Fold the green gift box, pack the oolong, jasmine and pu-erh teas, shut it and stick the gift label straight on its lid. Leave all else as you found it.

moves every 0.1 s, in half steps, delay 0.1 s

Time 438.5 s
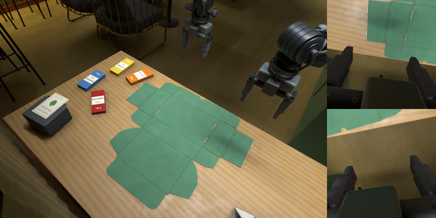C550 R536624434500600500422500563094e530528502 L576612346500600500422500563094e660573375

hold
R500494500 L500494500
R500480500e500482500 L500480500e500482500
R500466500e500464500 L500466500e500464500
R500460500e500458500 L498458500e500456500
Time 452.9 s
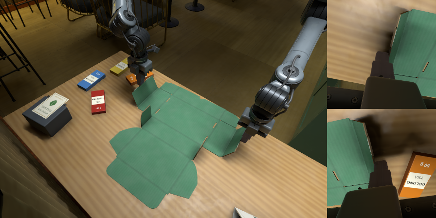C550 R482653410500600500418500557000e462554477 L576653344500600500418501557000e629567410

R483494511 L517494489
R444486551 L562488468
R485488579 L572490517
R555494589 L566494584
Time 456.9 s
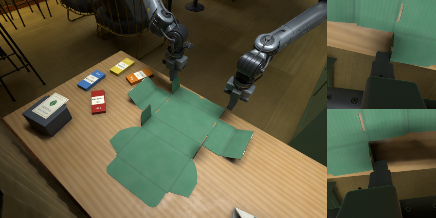C550 R519654418500600500418500557000e477561482 L571654382500600500418500557000e643561416

R548534467 L452534533
R531542478 L469542522
R517546489 L483546513
R505542497 L495542505
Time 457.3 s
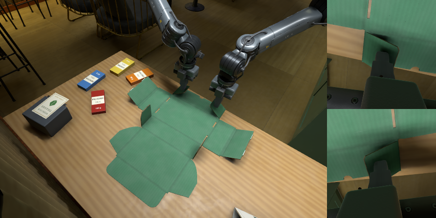C550 R528662412500600500418500557000e482565474 L562662389500600500418500557000e634564415

R500536500e499502477 L498534502
R500520500 L500520500
R498502500 L502504500
R498464502 L502464498
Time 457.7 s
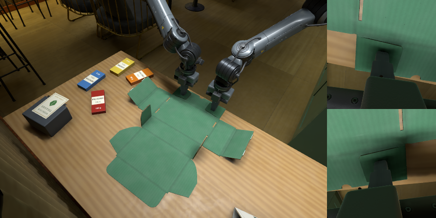C550 R529667412500600500418500557000e482565471 L561667389500600500418500557000e632565416

R497420503 L505420497
R492408507 L509408494
R485422501500494500540 L511424496500504500500
R480454469500466500540 L497458516500528500500
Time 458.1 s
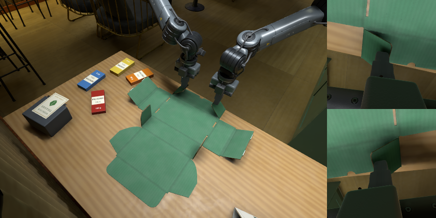C550 R528652413500600500418500557000e483564481 L563652388500600500418500558000e642563412

R477482434500438502540e509514439 L482492535500554500500
R476494413500428502540e499514408 L475508542500566500500
R476496411500426500540e495506401 L474510546500568500500
R479498416502424500540 L473510549500568500500
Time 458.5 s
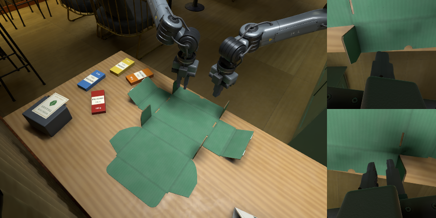C550 R523647398500600499401500515033e483566464 L559650396500600500448500585000e642565401

R477500415502424500540 L473510549502568498500
R470508412500426500529 L474512546502568498500
R462516408500426500500 L474516546502568500500
R459524405500424500500 L477524542502566500500
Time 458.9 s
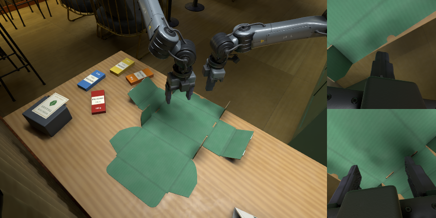C550 R517649379500600500409500458084e478562441 L553652406501600500498500600000e635568393

R458534407500428498500 L480530537500566500500
R466556429500446500500 L482532535500566500500
R477572454498464500500 L483530533502562500500
R490552481498482500500 L491518523502538500500
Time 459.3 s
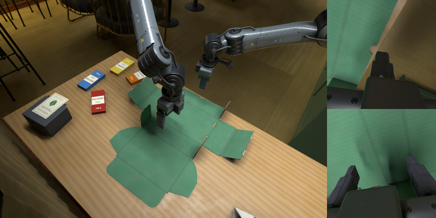C550 R509659361500600501439500421084e481555421 L548659414500600499548500588000e627570389

L496506507
R500502502
hold
L500500500500500500500
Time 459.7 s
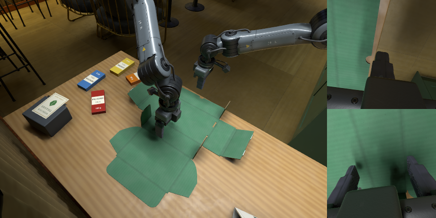C550 R508663359500600500443500418084e482555420 L548661416500600500557500582000e626570389

L500500500
hold
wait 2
R500522500 L498526498
R498542500 L499548496
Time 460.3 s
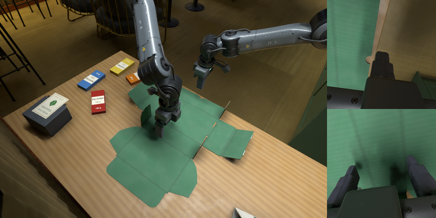C550 R508665359500600500442500418084e484555420 L547663416500600500557500582000e625570390

R500536500 L499544496
R500520500 L497526497
R504520511 L490512488
R506524520 L490502478
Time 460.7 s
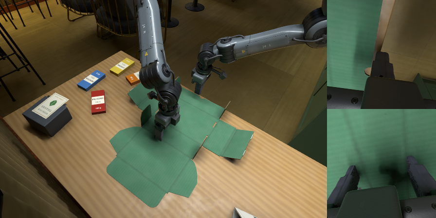C550 R508669359500600500442500418084e487555418 L546669416500600500557500582000e622570391

R508524522 L490502479
L493500486
L491484484
L490464481
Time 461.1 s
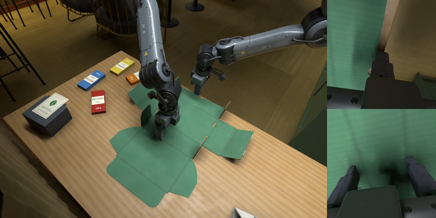C550 R508669359500600499442500418083e486555419 L546668415501600502558498582000e622570391

L485450474
L480450467
L476454460
L473460455
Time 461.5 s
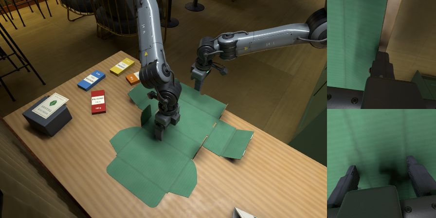C550 R508669359500600499442500418083e486555419 L543658411502600502558498582000e625570390

R506524520 L469474453
R504524519 L469488453
R504524517 L471500453497500503500
L479506465
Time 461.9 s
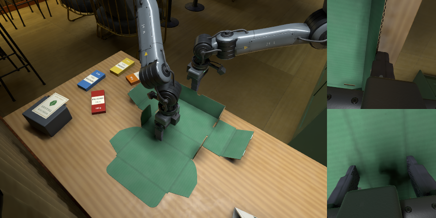C550 R508669359500600500442500418083e486555419 L537653402500600501558499582000e623570390

L490520479
L498532491
L506534499
R503520517 L511530498
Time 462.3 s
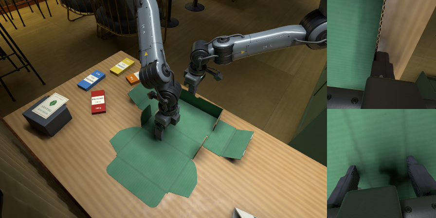C550 R508669359500600500442500418083e486555419 L536658400500600500558500582000e620571390

R495498515 L513524499
R480474516
R452458524 L513522499
R428458538
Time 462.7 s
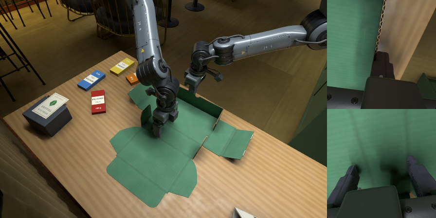C550 R503664363500600500442500418084e478555424 L536658400499600500558501582000e620571389

R419474554502500498500e425486554
R426488550
R455496527502500498500
R486500509
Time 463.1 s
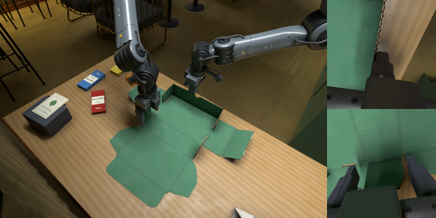C550 R488660372501600501442501418084e466553434 L536658400499600500558501582000e621571389

hold
hold
R507500506
R514496513
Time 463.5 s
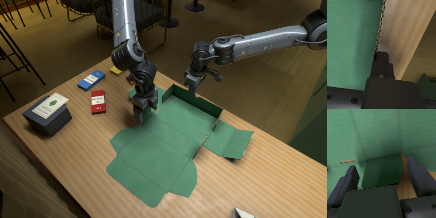C550 R488660373501600501442502418084e466553434 L536658400498600500558501582000e620571389

R520486523
R522476529
R529472539
R535476548502498498500
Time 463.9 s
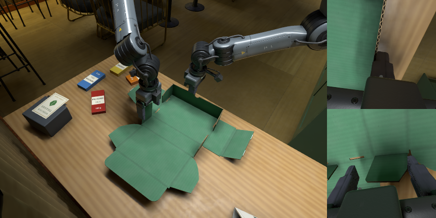C550 R491654377500600500442500418085e463553440 L536658400499600500558501582000e621570389

R539482555
R542490560
R542498560
R541508558
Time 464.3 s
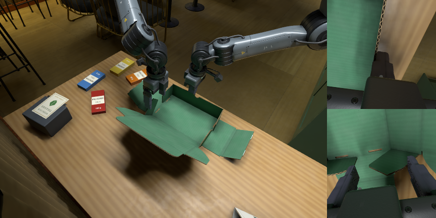C550 R498650386499600499443499418085e461554448 L536658400499600500558501582000e620570389

R534516550
R528520541
R520524529
R514522519 L513518499
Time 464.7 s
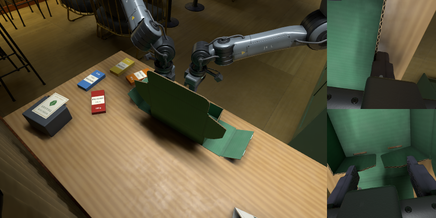C550 R504652395500600499443499418083e461555453 L536658400499600500558501582000e621570389

R508520510 L513494505
R507516508 L517468506498494498540
L535452497490474508540
L559454482482452517540
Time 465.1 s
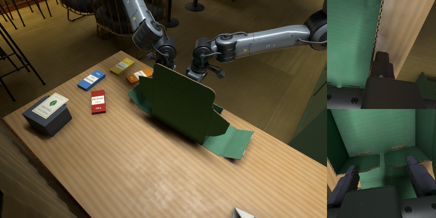C550 R504652395500600500443500418084e462555453 L539652400497600496550505586000e626570385

L580468460485440521540
L585478445488438526540
L592486434490438527540
L593490428492438527530
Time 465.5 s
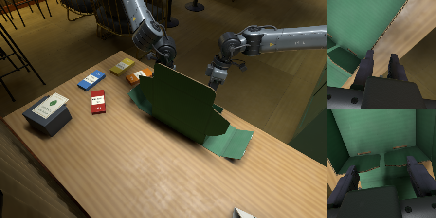C550 R504652395500600501443501418084e462555453 L557647389484597481504519598042e644561369

L594490426492438527500
L590490423493440525500
L580494415493446525500
L565500406493452525500
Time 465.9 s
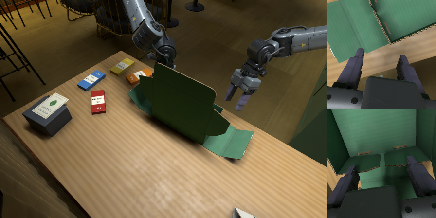C550 R504652395500600501443501418084e462555453 L576645371476591467456520588058e661550367

L555502397493458523500
L548504390491460523500
L546506389491462523500
L543512393493464523500e513476478
